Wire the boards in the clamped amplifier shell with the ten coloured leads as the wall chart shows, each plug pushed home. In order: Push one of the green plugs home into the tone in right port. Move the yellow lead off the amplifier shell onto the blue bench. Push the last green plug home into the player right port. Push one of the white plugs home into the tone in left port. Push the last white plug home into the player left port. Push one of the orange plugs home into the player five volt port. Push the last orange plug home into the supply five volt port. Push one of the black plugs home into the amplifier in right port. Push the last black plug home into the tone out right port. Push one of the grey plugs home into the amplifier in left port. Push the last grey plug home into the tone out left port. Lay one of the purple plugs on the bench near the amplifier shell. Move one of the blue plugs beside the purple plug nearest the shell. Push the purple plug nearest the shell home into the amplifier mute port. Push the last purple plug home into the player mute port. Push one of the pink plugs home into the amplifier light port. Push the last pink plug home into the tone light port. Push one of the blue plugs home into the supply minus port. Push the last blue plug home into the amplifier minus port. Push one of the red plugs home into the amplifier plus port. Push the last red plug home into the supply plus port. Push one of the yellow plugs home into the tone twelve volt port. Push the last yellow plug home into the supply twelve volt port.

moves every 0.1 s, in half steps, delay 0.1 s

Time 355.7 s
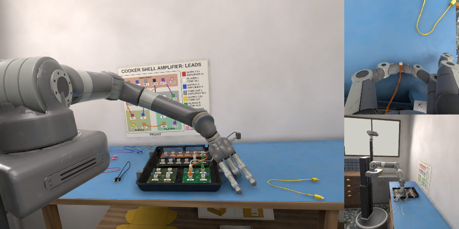C511 R560603438551586494495497400005t500483658i530605672m500511660r470619662e435501440

R499462502
R500462500t500504498m500494497r500496503
R500472500t500503499i500505496m500497499r500499500
R502484501i500507496r500502498
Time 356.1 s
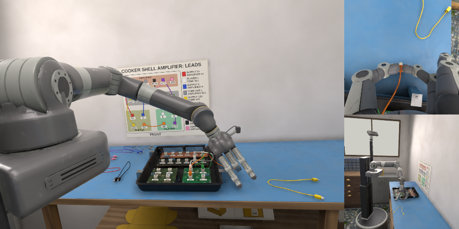C511 R560596438552585497496499400005t500483658i530603673m500511660r470608671e434496440

Ri500507495r500504497
R500498500i500508495m500496498r500499500
hold
hold
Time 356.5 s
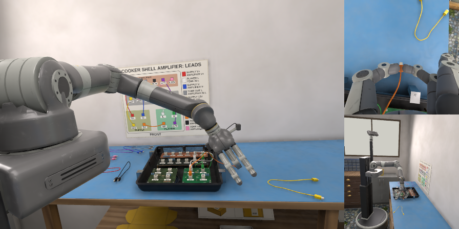C511 R560594438552585497496499400005t500484658i530606671m500512660r470609669e434494440

R504506499499500497500t500504497m500494496r500495503
R511514498496498492500i500500499m500493496r500493504
R516522497493498491500t500506497i500499501m500492496r500493504
R520524498489500490500i500499501r500495503
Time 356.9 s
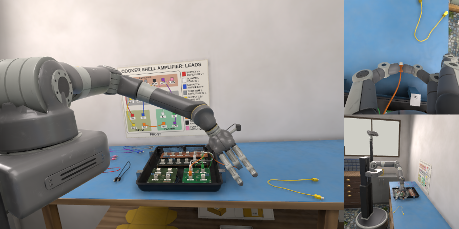C511 R561595438554584496496498400005t500484658i530610669m500512660r470603672e434497440

R522528497486500491500i500501499r500496502
R520528497488500492500
R514522496493502495500
R506516500496502499500t500505497i500497502r500498500
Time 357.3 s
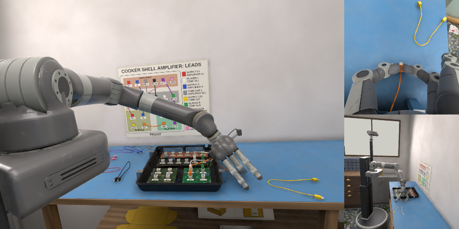C511 R566601437559580489496489401005t500484658i530607671m500512660r470598675e434508440

R503514499t500506496i500495503m500490494r500497501
R501514498t500507496m500488494r500496502
Rt500508495i500498501m500487492
Rt500509494i500498501m500485491
